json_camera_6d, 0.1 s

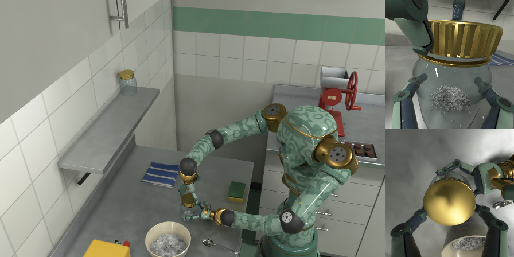R -18 284 1436, 0 84 54, 78 34 -52, 53, tips 0 -32 96, 0 32 95. L -19 326 1471, -92 -12 37, 37 -51 78, 63, tips 0 39 94, 0 -36 97. Camera 1118, -1 -84 -55
{"right": {"position": [-0.018, 0.284, 1.436], "rotation": [0.626, -0.421, 0.657, 0.780, 0.341, -0.525], "gripper": 0.053, "thumb": [0.000, -0.032, 0.096], "index": [0.000, 0.032, 0.095]}, "left": {"position": [-0.019, 0.326, 1.471], "rotation": [-0.092, -0.855, -0.511, 0.374, -0.505, 0.778], "gripper": 0.063, "thumb": [0.000, 0.039, 0.094], "index": [0.000, -0.036, 0.097]}}

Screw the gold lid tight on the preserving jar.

{"right": {"position": [-0.015, 0.285, 1.440], "rotation": [0.741, -0.369, 0.562, 0.672, 0.398, -0.624], "gripper": 0.038, "thumb": [0.000, 0.006, 0.082], "index": [0.000, -0.021, 0.060]}, "left": {"position": [-0.021, 0.327, 1.470], "rotation": [-0.095, -0.851, -0.516, 0.360, -0.512, 0.780], "gripper": 0.048, "thumb": [0.000, -0.002, 0.085], "index": [0.000, 0.021, 0.068]}}
